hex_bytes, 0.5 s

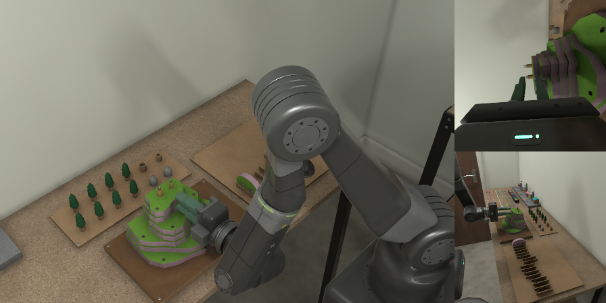R -100 844 745, -70 6 72, 4 100 -4, 20. Base. Camera 972, 0 68 73, 100 1 0

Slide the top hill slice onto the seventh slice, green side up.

81D5F17E37C47BC7CEBEE800800800
